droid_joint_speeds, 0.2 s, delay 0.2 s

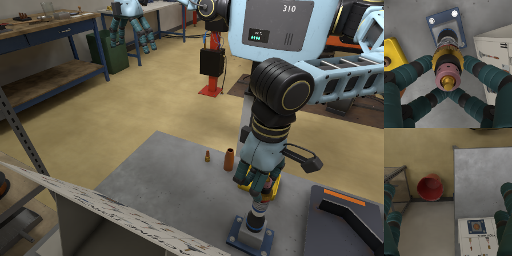R joints 6 108 12 117 -66 98 120, 366 -372 347, 0 0 -100, 0 100 0, 112, tips 19 -66 131, 19 66 131, -19 66 131, -19 -66 131. L joints 84 17 -82 60 -99 92 27, 587 106 187, 0 0 -100, 96 -27 0, 27, tips 19 21 131, 19 -22 131, -19 -6 126, -19 6 126. Torso joints 787. Base. Camera 914 136 554, -71 -39 -59, -48 88 0

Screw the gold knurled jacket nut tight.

[-0.01, 0.00, 0.00, 0.00, 0.00, 0.00, 0.00, 0.00, 0.000, 0.000, 0.000, 0.000, 0.000, 0.000, 0.000, 0.000, 0.000, 0.000, 0.000, 0.000, 0.01, 0.19, -0.04, 0.22, 0.05, -0.05, -2.17, 0.89, 0.000, 0.000, 0.000, 0.000, 0.000, 0.000, 0.000, 0.000, 0.000, 0.000, 0.000, 0.000, 0.000, 0.000, 0.000, 0.00]
